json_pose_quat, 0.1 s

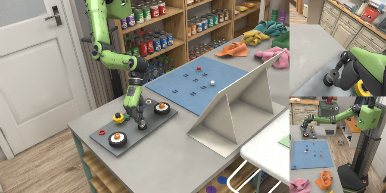R 539 -587 63, 12 0 -99, 4 -100 0, 11, tips 11 29 123, 20 65 125, 6 45 63, -11 43 55. Base. Camera 1099 -1326 760, -48 69 -54, 85 51 -12
{"arm": {"position": [0.539, -0.587, 0.063], "rotation": [0.000, 0.998, 0.018, 0.060], "gripper": 0.011, "thumb": [0.011, 0.029, 0.123], "index": [0.020, 0.065, 0.125], "middle": [0.006, 0.045, 0.063], "ring": [-0.011, 0.043, 0.055]}, "base": [0.000, 0.000, 0.000]}

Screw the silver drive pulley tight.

{"arm": {"position": [0.544, -0.587, 0.063], "rotation": [-0.001, 0.998, 0.016, 0.064], "gripper": 0.012, "thumb": [0.010, 0.027, 0.123], "index": [0.016, 0.066, 0.125], "middle": [0.006, 0.045, 0.062]}, "base": [0.000, 0.000, 0.001]}
